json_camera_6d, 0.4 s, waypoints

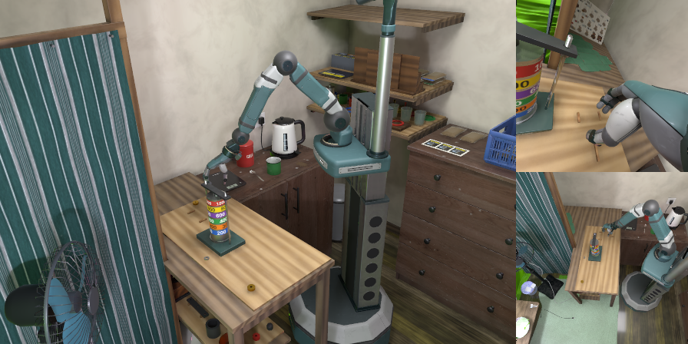R -183 48 1909, 2 93 36, -100 2 1, 46, tips 15 16 124, 24 77 125, 6 77 125. Base. Camera 1116, -5 -88 -46
{"arm": {"position": [-0.183, 0.048, 1.909], "rotation": [-0.001, 0.362, -0.932, -1.000, 0.023, 0.010], "gripper": 0.046, "thumb": [0.015, 0.016, 0.124], "index": [0.024, 0.077, 0.125], "middle": [0.006, 0.077, 0.125]}, "base": [0.000, 0.000, 0.000]}

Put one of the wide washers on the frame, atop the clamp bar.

{"arm": {"position": [-0.217, 0.117, 2.048], "rotation": [-0.301, 0.250, -0.920, -0.953, -0.117, 0.280], "gripper": 0.046, "thumb": [0.015, 0.016, 0.124], "index": [0.024, 0.077, 0.125], "middle": [0.006, 0.077, 0.125]}, "base": [0.000, 0.000, 0.000]}
